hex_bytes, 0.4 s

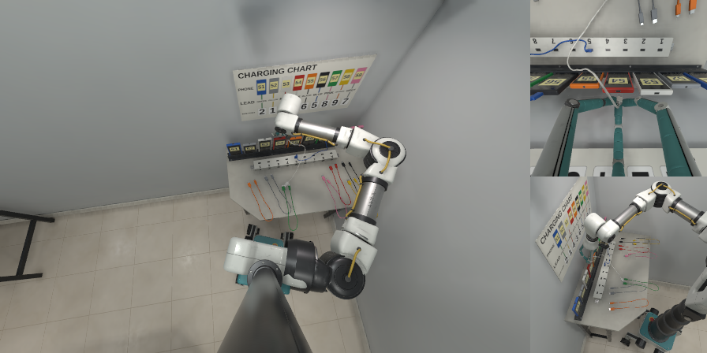R 80 886 586, -4 97 24, -93 -12 35, 3, tips 0 -10 198, 4 9 198, -4 1 196. Base. Camera 1083, 0 93 36, 100 0 0

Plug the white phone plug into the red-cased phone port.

8037DD80D7E9927750F858008008008237F280F7F980A80D800800800
